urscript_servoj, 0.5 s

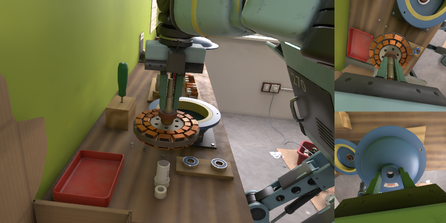R joints 152 60 -99 111 -67 102 43, 441 -306 273, 0 0 -100, 16 -99 -1, 49. L joints 138 44 -99 107 -76 89 -20, 489 199 184, 1 -1 -100, -99 -14 0, 16. Torso joints 374. Base. Camera 484 689 387, 1 -91 -42, -99 -5 9
servoj([2.6483, 1.0430, -1.7194, 1.9317, -1.1781, 1.7852, 0.7474]) # right
rq_move(142) # right
servoj([2.4133, 0.7633, -1.7235, 1.8710, -1.3234, 1.5620, -0.3407]) # left
rq_move(217) # left
set_torso([0.374])
set_base([0.000, 0.000, 0.0000])

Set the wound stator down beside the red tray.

servoj([2.6482, 1.0451, -1.7193, 1.9334, -1.1778, 1.7858, 0.7473]) # right
rq_move(165) # right
servoj([2.3998, 0.8903, -1.7316, 1.8360, -1.3639, 1.5906, -0.4974]) # left
rq_move(252) # left
set_torso([0.375])
